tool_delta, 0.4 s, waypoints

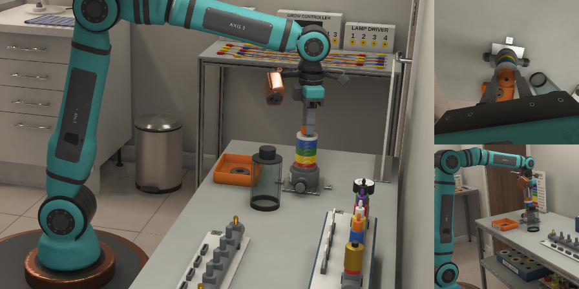R 253 601 1803, 0 100 0, 13 0 -99, 34. Camera 767, 1 34 94, 100 -2 0

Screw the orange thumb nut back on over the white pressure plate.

R500500503500500500515
